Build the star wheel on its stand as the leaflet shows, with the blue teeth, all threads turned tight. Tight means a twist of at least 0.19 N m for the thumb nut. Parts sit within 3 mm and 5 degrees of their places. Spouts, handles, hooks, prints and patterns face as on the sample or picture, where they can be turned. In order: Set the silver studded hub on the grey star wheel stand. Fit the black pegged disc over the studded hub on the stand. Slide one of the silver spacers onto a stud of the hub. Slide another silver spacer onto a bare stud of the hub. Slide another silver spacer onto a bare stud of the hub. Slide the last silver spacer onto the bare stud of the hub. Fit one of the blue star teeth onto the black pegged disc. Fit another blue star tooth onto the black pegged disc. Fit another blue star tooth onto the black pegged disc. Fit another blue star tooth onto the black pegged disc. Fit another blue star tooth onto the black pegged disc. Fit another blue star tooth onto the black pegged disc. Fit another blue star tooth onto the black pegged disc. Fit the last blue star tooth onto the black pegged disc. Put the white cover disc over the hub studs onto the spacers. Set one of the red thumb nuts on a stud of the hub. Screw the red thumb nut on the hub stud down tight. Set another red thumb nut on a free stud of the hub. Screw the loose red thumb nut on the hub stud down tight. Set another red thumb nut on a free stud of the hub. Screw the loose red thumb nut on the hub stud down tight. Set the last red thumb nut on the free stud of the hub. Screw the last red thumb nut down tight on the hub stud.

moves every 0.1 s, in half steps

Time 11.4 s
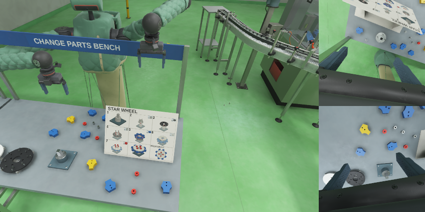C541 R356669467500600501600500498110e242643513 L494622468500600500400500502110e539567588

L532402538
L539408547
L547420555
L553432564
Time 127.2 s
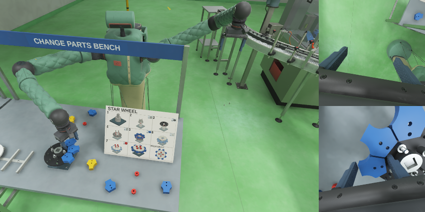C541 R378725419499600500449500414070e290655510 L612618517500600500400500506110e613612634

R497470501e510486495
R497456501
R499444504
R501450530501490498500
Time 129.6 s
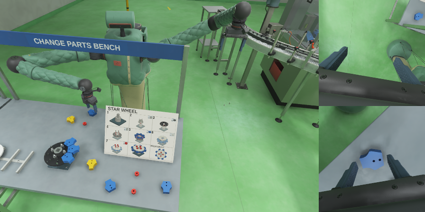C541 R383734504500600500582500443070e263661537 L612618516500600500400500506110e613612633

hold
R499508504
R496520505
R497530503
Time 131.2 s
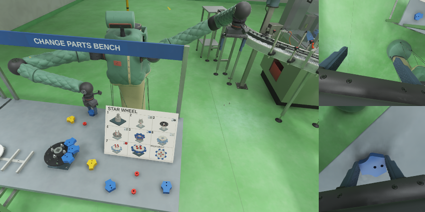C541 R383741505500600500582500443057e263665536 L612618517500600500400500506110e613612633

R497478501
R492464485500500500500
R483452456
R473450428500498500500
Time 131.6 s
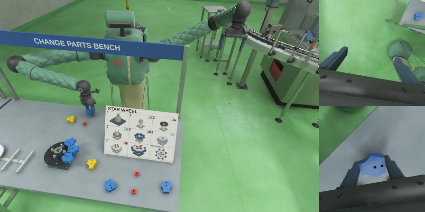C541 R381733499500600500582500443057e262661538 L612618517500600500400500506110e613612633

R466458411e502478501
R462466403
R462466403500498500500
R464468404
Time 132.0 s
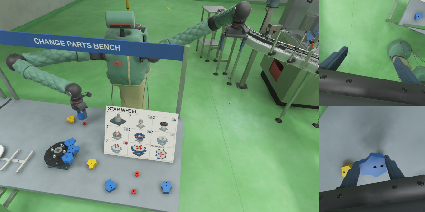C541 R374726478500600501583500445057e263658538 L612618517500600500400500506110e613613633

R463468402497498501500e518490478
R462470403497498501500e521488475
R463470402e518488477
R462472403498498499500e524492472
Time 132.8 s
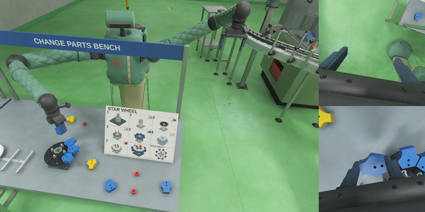C541 R358714436501600501585500448057e270654529 L611618517500600500400500506110e613612633

R464472404497498501500e541488459
R465480408
R468494418
R476516444
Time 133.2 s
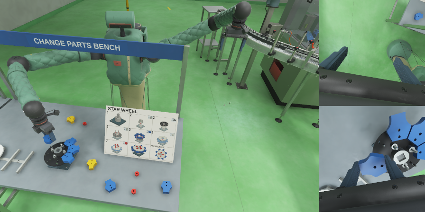C541 R352712417500600500585500448057e277653522 L612618517500600500400500506110e613613633

R488538473
R495540496
R499522504
R499504504
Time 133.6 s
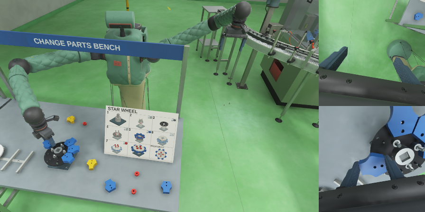C541 R351719415500600500585500448057e279656520 L611618517500600500400500506110e613613634

hold
hold
R497500503
R498502506500498500500
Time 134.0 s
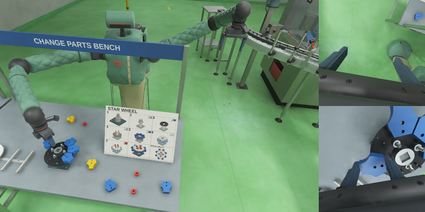C541 R351719415500600500585500448057e279656520 L612618517500600500400500506110e613613634

R498506506
R499508504
R497508503
R497508501
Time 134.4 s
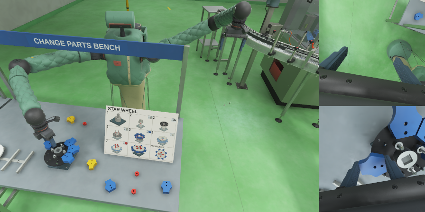C541 R351721416500600500586500449057e278657520 L611618517500600500400500506110e613613634

R499508502
R499510502
R499510504
R497510503
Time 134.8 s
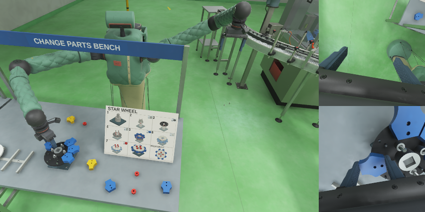C541 R351724416500600500586500449057e278658520 L612618517500600500400500506110e613613634

R497506501
hold
R499500502
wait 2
R499500502500500500513
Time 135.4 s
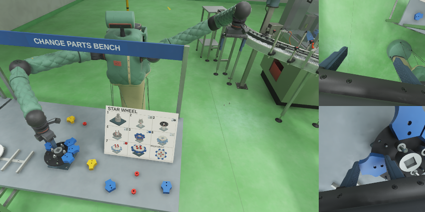C541 R351724416500600500586500449057e278659520 L612618517500600500400500506110e613613633

hold
hold
hold
R497488503
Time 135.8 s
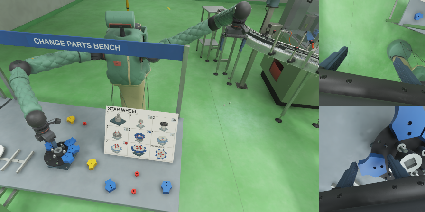C541 R351725416500600500586500449070e279659520 L612618517500600500400500506110e613613633

R497474503
R499458502e511482491
R499446502e511476493
R511448516e508478496
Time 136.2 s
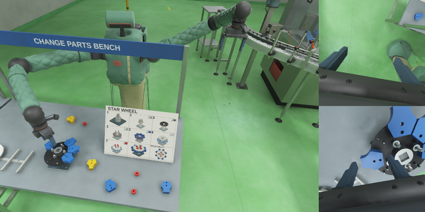C541 R351716416500600500586500449070e279655520 L612618517500600500400500506110e613612634

R536464539
R558484559
R570498569500502500500
R572508574
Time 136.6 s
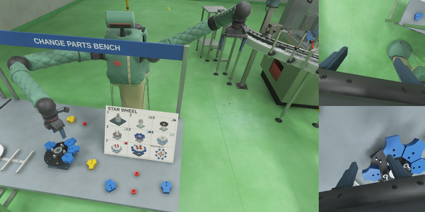C541 R362713426500600500586500448070e278653521 L612618517500600500400500506110e613612634

R572512574501502498500
R574514575e515500486
R573514572
R574512575500502500500
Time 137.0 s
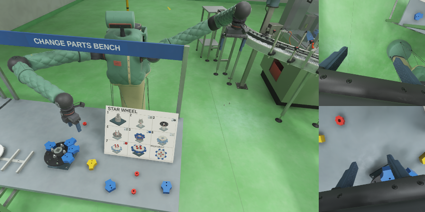C541 R378716442500600500585500448070e279652520 L611618517500600500400500506110e613612633

R571512574
R574514575501502498500
R573514572e532498473
R571512572502502501500
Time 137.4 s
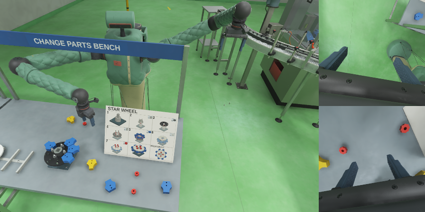C541 R396720459500600500584500446070e283653517 L611618517500600500400500506110e613612633

R572512574
R574514575501502498500
R573512572
R574512575501502498500
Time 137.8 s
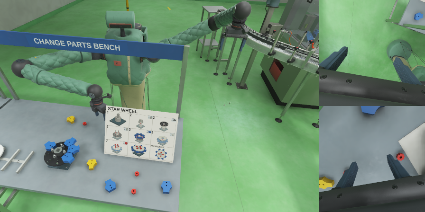C541 R412723474500600500583500445070e290653510 L612618517500600500400500506110e613612633

R572514574500502500500e557498460
R571516572
R573516572
R568522569
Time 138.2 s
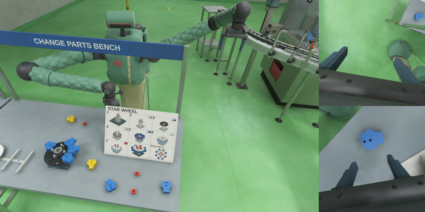C541 R428727489500600500583500444070e302652502 L612618517500600500400500506110e613612633

R557530559501502498500
R540532545
R518526521
R501516504
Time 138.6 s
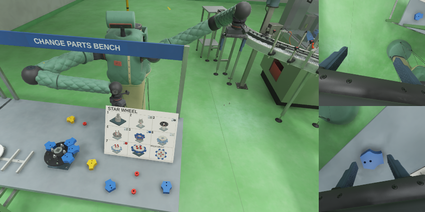C541 R435734496500600500582500443070e310656497 L612618517500600500400500506110e613612633

hold
hold
R499498502
R499498502
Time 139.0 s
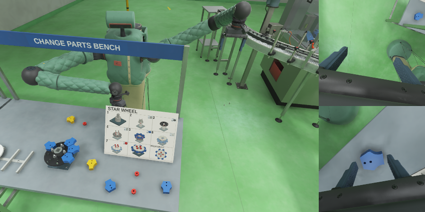C541 R435734496500600500583500444070e310657497 L612618517500600500400500506110e613612633

R499504502
R497514501
R497524501e508512494
R497532501
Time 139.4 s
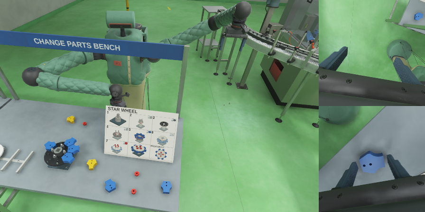C541 R435738496500600500582500443070e311659497 L611618517500600500400500506110e613612633

R499528502
R499514504
hold
hold
R497498501500500500460
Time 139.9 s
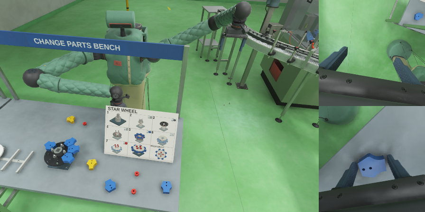C541 R435741496500600500582500443070e311661497 L612618517500600500400500506110e613612633

R497498501500500500460
R499498502500500500460
R499498502500500500460
R499494502500500500490
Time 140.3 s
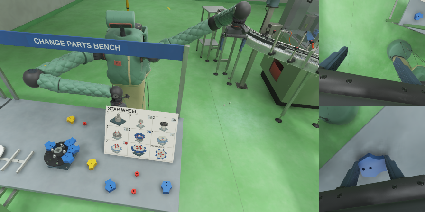C541 R435741496500600500582500443057e311661496 L612618517500600500400500506110e613612633

R497484501500500500490
R494470498500500500490
R478458476500504500500
R459452451500508500500
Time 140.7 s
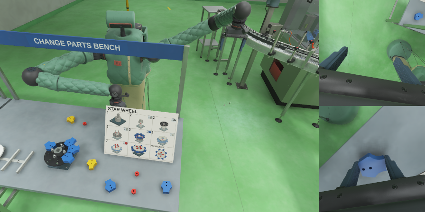C541 R433736494500600500582500443057e309658498 L612618517500600500400500506110e613612633

R442456433500512500500
R435464424500514500500e460482527
R432468419500516500500
R434470417497516501500
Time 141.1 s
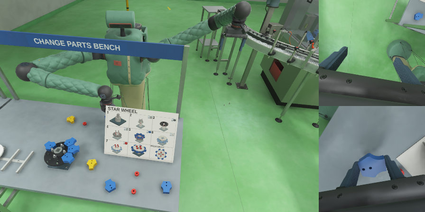C541 R422729480500600501577500436057e298654505 L611618517500600500400500506110e613612633

R436472420497518501500
R438472419498518499500
R438472414500518500500e483492513
R440474415500518500500
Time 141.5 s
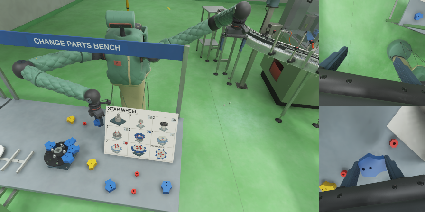C541 R407723460500600501567500425057e292653509 L612618517500600500400500506110e613612634

R442472414500520500500
R443470410497522501500
R447470411497520501500
R449472412498520499500e516494489
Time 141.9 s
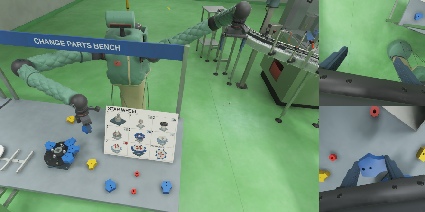C541 R395718441500600500555500416057e290652511 L611618517500600500400500506110e613612634

R450472408500520500500e521490486
R455472407499520502500
R455472405497520501500
R458472404498518499500
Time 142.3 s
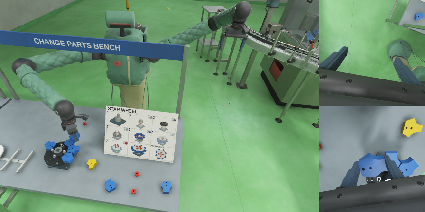C541 R386712420500600501542501409057e294650508 L612618517500600500400500506110e613612634

R460472403498518499500
R462474403497516501500
R463480402497516501500e563500462
R462490403499514502500e570504460
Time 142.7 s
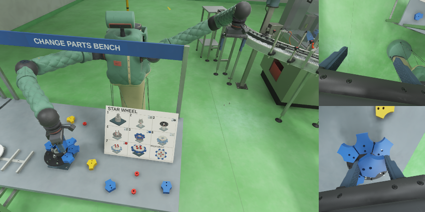C541 R377708399500600501530500405057e303650502 L611618517500600500400500506110e613612634

R469512420499512502500
R477536442498510499500
R485552468
R492552491
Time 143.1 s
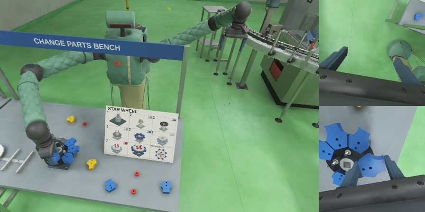C541 R372714386500600501523501403057e311654497 L612618516500600500400500506110e613612634

R499532504
R501508504
hold
hold
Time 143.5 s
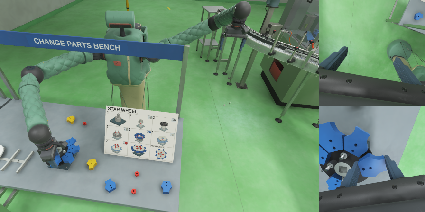C541 R372718386500600500523500403057e311656497 L612618517500600500400500506110e613612634

hold
hold
R497500503
R499502504
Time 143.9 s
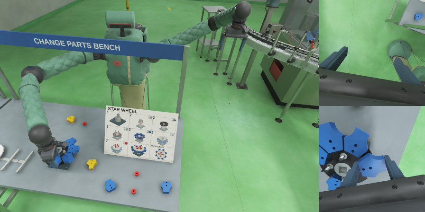C541 R372719386500600500523500403057e311656497 L612618517500600500400500506110e613612634

R499506502
R499508502
R499508502
R499508504
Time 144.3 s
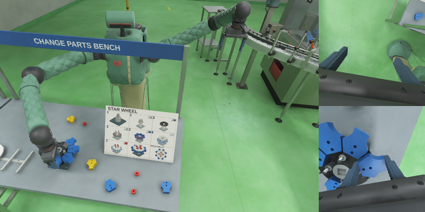C541 R373721386500600500523500403057e311657497 L612618517500600500400500506110e613612634

R497508503
R497508503
R497508501
R499508502
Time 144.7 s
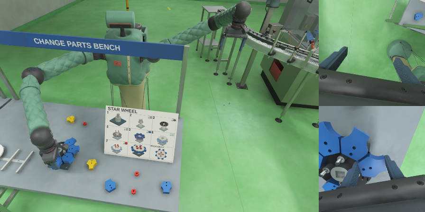C541 R372723386500600500523500403057e311658497 L611618517500600500400500506110e613612634

R499508502
hold
hold
R497500503500500500513
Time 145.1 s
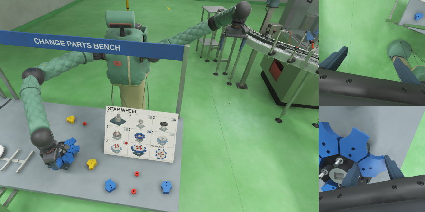C541 R373724386500600500523500403057e311659497 L612618517500600500400500506110e613612634

hold
hold
hold
R499494502
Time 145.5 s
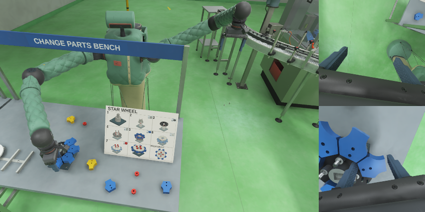C541 R372725386500600500523500403070e311659497 L611618517500600500400500506110e613612634

R499480502
R499464502
R497448503
R501442511500498500500
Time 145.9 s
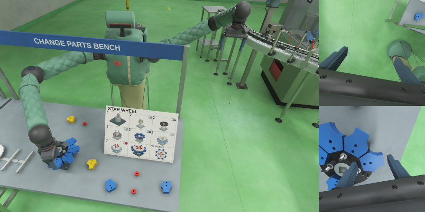C541 R372717386500600500524500403070e311656497 L612618517500600500400500506110e613612634

R512452542500492500500
R526470576500488500500e468480521
R530486596500484500500e461486523
R535496604500482500500e460494525
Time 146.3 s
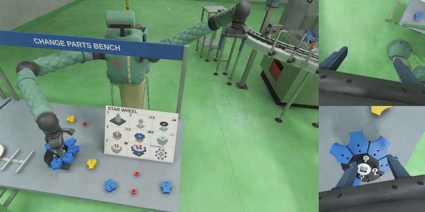C541 R377712399500600500531500405070e303651502 L611618517500600500400500506110e613612634

R538504607501480498500e463504522
R538506607503478499500e468502521
R537508607502476501500e473502518
R537508607502476501500e475502517
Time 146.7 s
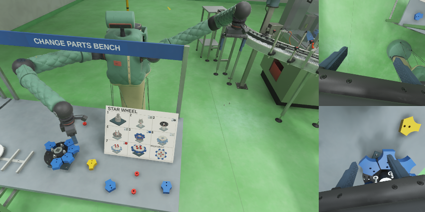C541 R386714423499600500548500412070e294650508 L612618517500600500400500506110e613612634

R536508609501474498500e475504517
R538506609501474498500
R537508607503474499500
R541508606502472501500
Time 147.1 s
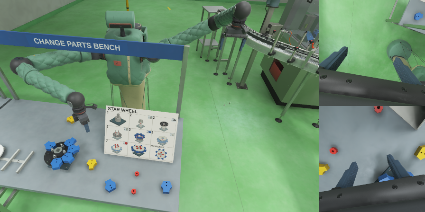C541 R395716446500600500564500423070e288650513 L611618517500600500400500506110e613612634

R546508604502470501500e503502497
R554508600503470499500e511498491
R560508593501472498500
R567510589500472500500
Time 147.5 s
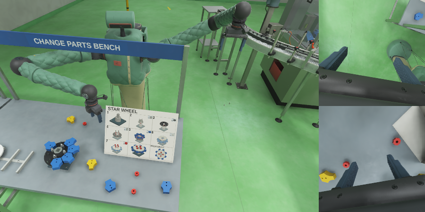C541 R407718466500600499579500438070e289650512 L612618517500600500400500506110e613612633

R578508578502470501500
R587510569502470501500
R591510555501470498500e575502451
R596508546501470498500
